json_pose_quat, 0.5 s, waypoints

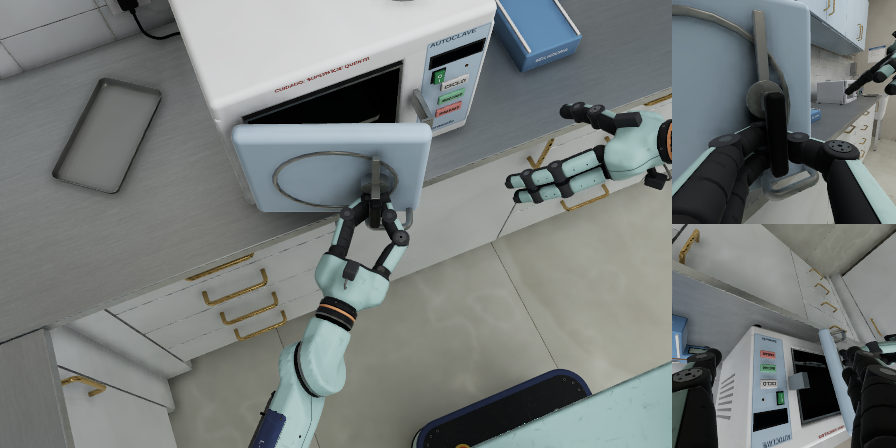R 538 -55 193, 56 49 -67, -56 82 14, 152, tips 0 -92 176, 15 90 178, -15 90 178. L 566 207 140, 71 -71 0, -71 -71 1, 0, tips 0 0 171, 15 -6 177, -15 -6 177. Camera 200 393 1054, 37 -10 -92, -37 -93 -4
{"right": {"position": [0.538, -0.055, 0.193], "rotation": [0.364, -0.240, 0.881, 0.181], "gripper": 0.152, "thumb": [0.000, -0.092, 0.176], "index": [0.015, 0.090, 0.178], "middle": [-0.015, 0.090, 0.178]}, "left": {"position": [0.566, 0.207, 0.140], "rotation": [0.273, 0.654, -0.269, 0.652], "gripper": 0.000, "thumb": [0.000, 0.000, 0.171], "index": [0.015, -0.006, 0.177], "middle": [-0.015, -0.006, 0.177]}}

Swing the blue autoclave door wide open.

{"right": {"position": [0.538, -0.056, 0.193]}, "left": {"position": [0.533, 0.236, 0.139], "rotation": [0.299, 0.640, -0.301, 0.640], "thumb": [0.000, -0.016, 0.162], "index": [0.015, 0.014, 0.167], "middle": [-0.015, 0.014, 0.167]}}
